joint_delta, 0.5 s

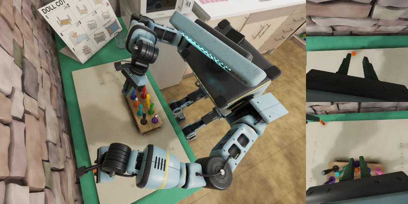R joints 141 26 -77 103 81 -93 62, 568 -65 180, 47 11 -88, 25 -97 0, 15. L joints 133 23 -84 58 81 -72 22, 771 177 88, 46 -13 -88, -25 -97 1, 33. Torso joints 234. Base. Camera 640 279 719, -27 -41 -87, -91 39 10

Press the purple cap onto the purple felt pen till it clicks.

R518348509528508476639485 L481483499450496530465500 T501 B500500500
